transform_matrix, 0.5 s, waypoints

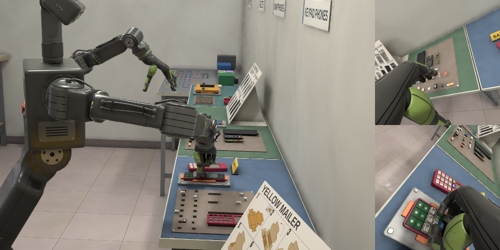R 494 -56 906, -2 0 -100, 36 93 -1, 7, tips 18 31 106, 18 63 108, 7 44 74, -10 40 65, -21 40 57. L 448 305 1144, 0 0 -100, -100 0 0, 96, tips 15 12 123, 21 -106 124, 4 -106 125, -13 -107 122, -28 -104 102. Base. Camera -83 -1639 1505, 31 92 -24, 95 -31 3
right matrix: -0.933 0.359 -0.017 0.494 0.359 0.933 -0.002 -0.056 0.016 -0.008 -1.000 0.906; gripper: 0.007; thumb: 0.018 0.031 0.106; index: 0.018 0.063 0.108; middle: 0.007 0.044 0.074; ring: -0.010 0.040 0.065; little: -0.021 0.040 0.057
left matrix: 0.000 -1.000 -0.002 0.448 -1.000 0.000 0.001 0.305 -0.001 0.002 -1.000 1.144; gripper: 0.096; thumb: 0.015 0.012 0.123; index: 0.021 -0.106 0.124; middle: 0.004 -0.106 0.125; ring: -0.013 -0.107 0.122; little: -0.028 -0.104 0.102
base: 0.000 0.000 0.000

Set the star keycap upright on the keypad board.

right matrix: -0.859 0.512 -0.019 0.484 0.512 0.859 0.000 -0.069 0.016 -0.010 -1.000 0.920; gripper: 0.008; little: -0.021 0.040 0.059
left matrix: 0.000 -1.000 -0.001 0.448 -1.000 0.000 0.001 0.305 -0.001 0.001 -1.000 1.144
